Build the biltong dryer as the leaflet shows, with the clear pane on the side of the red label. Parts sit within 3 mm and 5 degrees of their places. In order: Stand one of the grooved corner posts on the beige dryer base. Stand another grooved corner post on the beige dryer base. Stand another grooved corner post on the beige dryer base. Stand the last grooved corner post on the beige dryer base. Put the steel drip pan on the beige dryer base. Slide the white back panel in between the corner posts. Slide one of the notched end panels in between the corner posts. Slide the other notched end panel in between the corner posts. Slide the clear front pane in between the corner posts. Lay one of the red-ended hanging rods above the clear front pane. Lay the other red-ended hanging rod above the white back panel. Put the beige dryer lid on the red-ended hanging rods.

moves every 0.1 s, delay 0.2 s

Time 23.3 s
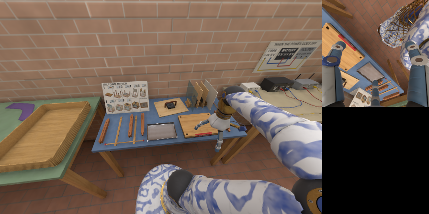C541 R563620328500600500411500454142t500418647i571541647m429541647e552545248

hold
R500498500
R500493500e500493500
R500486500e500485500
R500480500e500480500
R500475500e500479500
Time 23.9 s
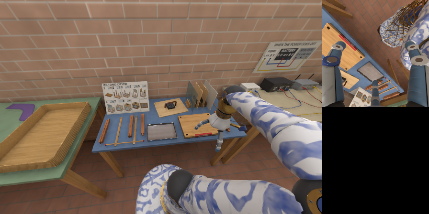C541 R563619328500600500411500454142t500418647i571541647m429541647e552546248

R500474500e500479499
R500478500e500479500
R500481500e500479501
R500479500e500479500
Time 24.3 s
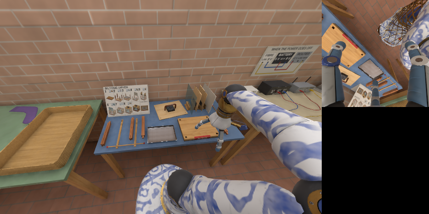C541 R563618328500600501411500454142t500418647i571541647m429541647e552546247

R500479500e500479500
R500479500e500479500
R500479501e500479500
R500479501e500479500
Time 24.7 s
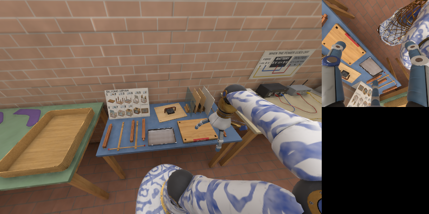C541 R563618328500600500411500454142t500418647i571541647m429541647e552546247

R500480500e500479500
R500484500e500479500
R500490500e500484501
hold
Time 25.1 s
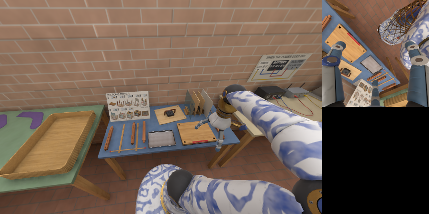C541 R563618328500600500411500454142t500418647i571541647m429541647e552546248

hold
hold
hold
hold
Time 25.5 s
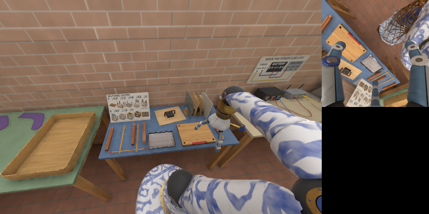C541 R563620328500600500411500454142t500418647i571541647m429541647e552544248

B503499495
B511497485
B522493473
B530490461
B536488452
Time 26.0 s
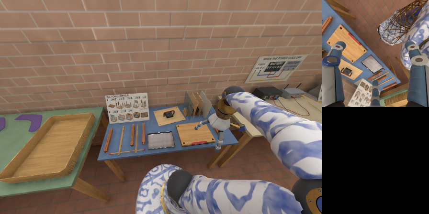C541 R563620328500600501411500454142t500418647i571541647m429541647e552544249

B541486446
B543485443
B542486444
B538487449
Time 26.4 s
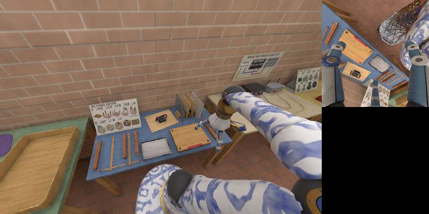C541 R563620328500600501411500454142t500418647i571541647m429541647e552544248

B532489457
B526492466
B517495479
B507498492
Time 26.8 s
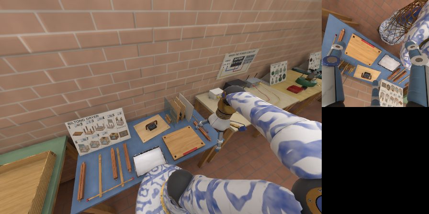C541 R563620328500600500411500454142t500418647i571541647m429541647e552544248

hold
hold
hold
hold
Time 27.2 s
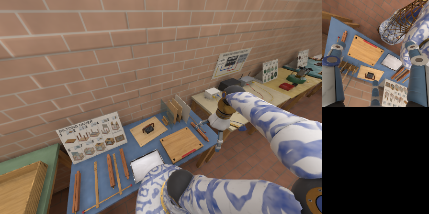C541 R563620328500600500411500454142t500418647i571541647m429541647e552544248

hold
R488503500t500503500i497499500m503498500
R474507500500500499500t500509500i493496500m507496500
R461511500501500499500t500512500i490494500m510494500
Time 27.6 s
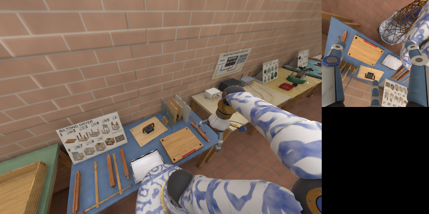C541 R563620328500600500411500454142t500418647i571541647m429541647e552544248

R451514500501500499500t500510500i491494500m509495500
R444515499501500499500t500507500i491495500m509495500
R442516499501500499500t500506500i491495500m509495500
R442516499501500499500t500505500i491495500m509495500
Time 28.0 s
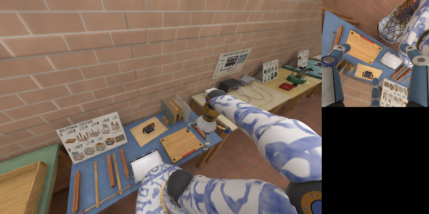C541 R547624328502600501411502454123t500430647i560535647m440535647e548543248

R442516500501500500500t500506500i491495500m509495500
R442518500501500500500t500507500i491495500m509495500
R443520499501500500500t500508500i491494500m509494500
R445523497502500500500t500508500i490494500m510494500
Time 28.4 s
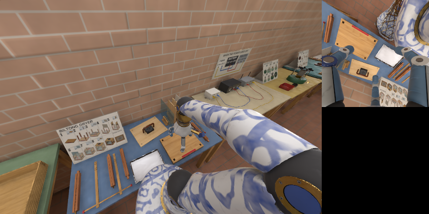C541 R521632328506600502411506454102t500438647i550529647m450529647e541538255

R447527495502500500500t500508500i490494500m510494500
R449530494501500500500t500508500i489494500m511494500
R449532493501500500500t500508500i495497500m505497500
R449533493501500500500t500511500i495497500m505497500
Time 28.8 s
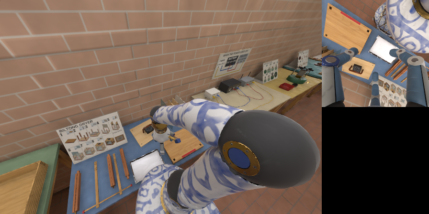C541 R496643327509600504412510454078t500448647i538522647m462522647e527533268

R450533493501500500500t500512499
R450534493501500500500t500504499i492496498m508496498
R450534493t500511497i482490494m518490494
R450534493501500501500t500501500i499500500m501500500
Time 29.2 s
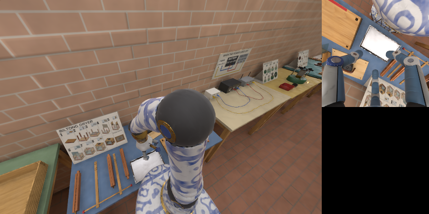C541 R474658324512599505412513455059t500460647i531518647m469518647e503534281

R450534493502500500500t500502501i506503502m494503502
R450534493502500500500e447528502
R450534493501500500500
R450533493501500500500
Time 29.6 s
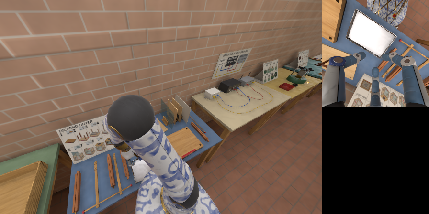C541 R452673320514599506412515455046t500465646i525515646m475515646e478543287

R449534494501500500500
R448535494501500499500
R449534493502499499500
R451533493
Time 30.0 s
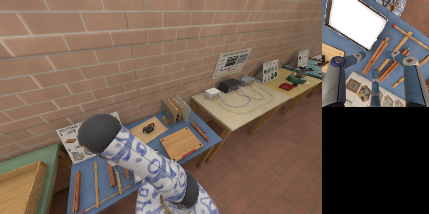C541 R430689317516598507412518456053t500466647i530517647m470517647e457558287

R455531494501500501500
R464524495501500500500
R475516497
R487508499
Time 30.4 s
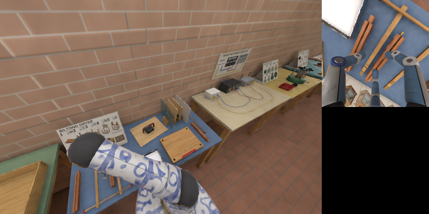C541 R409703314518598509413520456053t500466647i530517647m470517647e443577286

hold
hold
R500499500
hold
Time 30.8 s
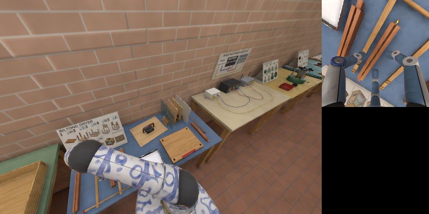C541 R403708313519598509413521456053t500466647i530517647m470517647e439584286

hold
hold
hold
R500499501
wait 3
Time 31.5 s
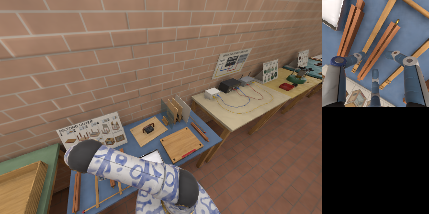C541 R403708313518598509413520456053t500466647i530517647m470517647e439584286

R500501499
R499503498
hold
hold
hold
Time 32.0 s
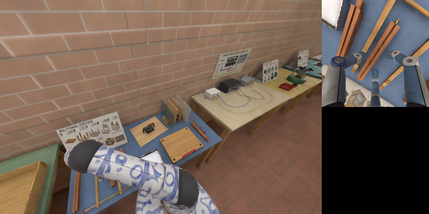C541 R402708313518598509413520456053t500466647i530517647m470517647e439584285

hold
hold
R500507499499500501500
R500514499
R500515500
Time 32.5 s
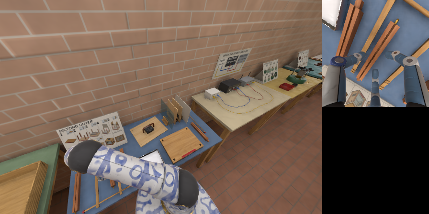C541 R402709313518598509413520456053t500466647i530517647m470517647e439584285

R501514500
R500513500e496511498
R500512500t500503500i497498500m503498500e496510498
R500507500t500509500i492496500m508495500e498506500
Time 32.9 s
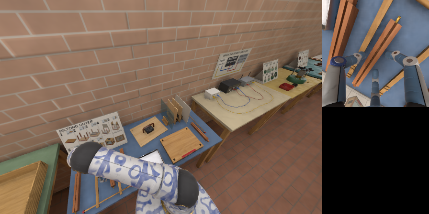C541 R402715312518598508413519456053t500466647i530517647m470517647e437589287

R501503500t500512500i489494500m511494500e499503500
R500501500t500504499i494497498m506497498
Rt500513495i483490492m517490492
Rt500524488i473483482m527483482
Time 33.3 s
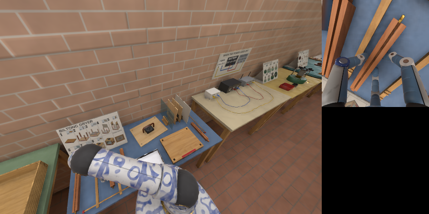C541 R402718312518598508413519456037t500474647i522514647m478513647e436592286

Rt500529484i469480477m531481477
Ri477482481m523482481
Rt500530484i483484486m517484486
Rt500529485i484485488m516485488
